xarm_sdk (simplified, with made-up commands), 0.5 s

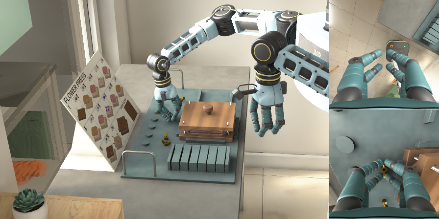R 466 -398 29, -16 7 -98, -89 42 17, 0, tips 19 -8 131, 19 8 131, -19 8 131, -19 -9 131. L 392 260 316, 0 0 -100, 0 -100 0, 8, tips 19 12 131, 19 -12 131, -19 -12 131, -19 12 131. Base. Camera 931 1372 1028, -21 -86 -47, -96 27 -5
right.set_servo_cartesian([466.0, -397.8, 29.0, 170.0, -0.1, -115.0])
right.set_gripper_position(0)
right.move_thumb(18.7, -7.5, 131.1)
right.move_index(18.6, 8.1, 131.0)
right.move_middle(-18.6, 7.6, 131.1)
right.move_ring(-18.6, -8.9, 131.1)
left.set_servo_cartesian([391.6, 260.2, 316.1, -180.0, 0.1, 0.0])
left.set_gripper_position(58)
left.move_thumb(18.6, 11.8, 131.1)
left.move_index(18.6, -12.0, 131.1)
left.move_middle(-18.6, -11.5, 130.7)
left.move_ring(-18.6, 12.0, 130.9)
base.move(0.0, 0.0, 0.0)

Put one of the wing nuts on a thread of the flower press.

right.set_servo_cartesian([470.9, -400.1, 61.3, 170.0, -0.1, -115.0])
right.set_gripper_position(2)
right.move_thumb(18.7, -5.4, 129.8)
right.move_index(18.6, 4.7, 129.2)
right.move_middle(-18.6, 3.9, 129.2)
right.move_ring(-18.6, -5.3, 129.3)
left.set_servo_cartesian([391.7, 260.3, 316.0, -179.9, 0.1, 0.0])
left.move_thumb(18.6, 11.7, 131.1)
left.move_index(18.6, -12.4, 131.2)
left.move_middle(-18.6, -11.6, 131.2)
left.move_ring(-18.6, 11.6, 131.2)
